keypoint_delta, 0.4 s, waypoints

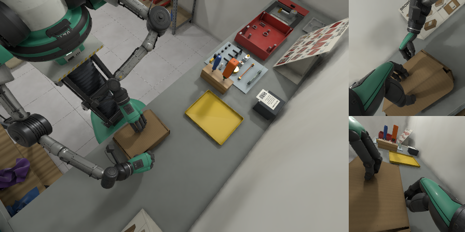R -91 801 124, 8 93 35, 95 -18 26, 0, tips 14 43 124, 21 53 125, 4 50 125, -12 51 121, -28 53 109. L -152 755 256, 9 99 -13, -60 16 78, 55, tips 15 -10 124, 21 -78 125, 4 -80 125, -13 -76 122, -28 -78 109. Base. Camera 1673, 5 92 38, 100 -6 0

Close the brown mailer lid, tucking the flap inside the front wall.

R500501501500499499500499499t502505498i500497499m500498499r500501500l500501500 L501501499509498489492503512t500496500i500500500m500501500r500500500l500500500 B500500500
